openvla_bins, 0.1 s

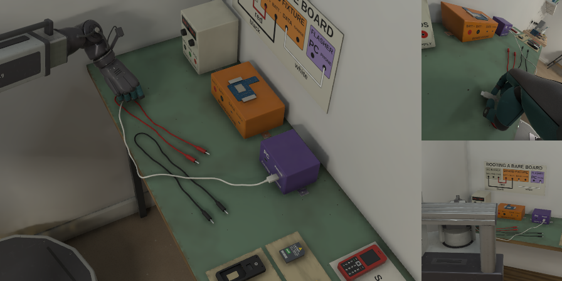R -226 -132 1635, 12 51 85, 68 58 -44, 0, tips 18 36 104, 19 59 104, 6 33 79, -8 30 72, -16 31 63. Camera 1994, -1 -66 -75

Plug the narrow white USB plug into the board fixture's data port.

124 127 129 128 136 137 0 128 128 128 128 128 128 128 128 127 128 128 127 127 128 127
